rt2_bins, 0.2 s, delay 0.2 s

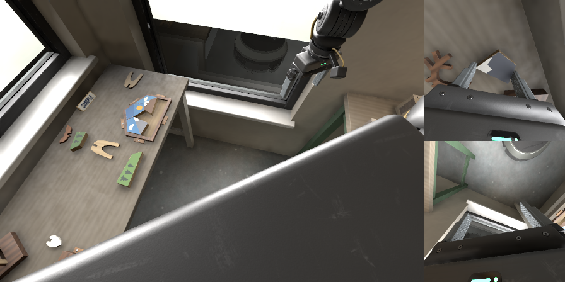R 390 -449 327, 0 0 -100, 0 100 0, 110. L 208 787 26, 0 0 -100, 99 13 0, 77. Base. Camera 109 -26 777, 43 -19 -88, -40 -92 0

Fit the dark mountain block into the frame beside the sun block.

0 128 128 128 128 128 128 0 124 124 143 128 128 129 99 128 128 128
